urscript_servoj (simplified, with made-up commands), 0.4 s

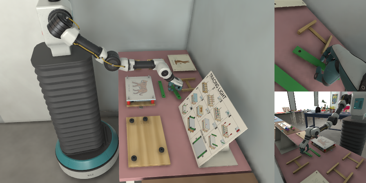R joints 43 4 42 5 -48 -5, 659 -265 12, 0 0 -100, 100 2 0, 8, tips 18 30 107, 18 62 108, 6 44 66, -10 40 59, -21 40 53. Torso joints 446. Base. Camera 143 -1299 906, 19 76 -62, 97 -24 1
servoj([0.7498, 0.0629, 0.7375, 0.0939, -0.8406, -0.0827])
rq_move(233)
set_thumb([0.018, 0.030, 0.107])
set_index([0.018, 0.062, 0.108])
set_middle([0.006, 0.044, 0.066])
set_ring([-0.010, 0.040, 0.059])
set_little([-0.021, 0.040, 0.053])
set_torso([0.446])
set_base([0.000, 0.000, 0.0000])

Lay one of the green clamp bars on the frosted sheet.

servoj([0.6277, 0.0746, 1.1423, 0.2032, -1.1354, -0.2359])
rq_move(255)
set_thumb([0.018, 0.032, 0.105])
set_index([0.019, 0.058, 0.106])
set_middle([0.006, 0.045, 0.065])
set_ring([-0.010, 0.041, 0.058])
set_little([-0.021, 0.041, 0.052])
set_base([0.000, 0.000, 0.0001])
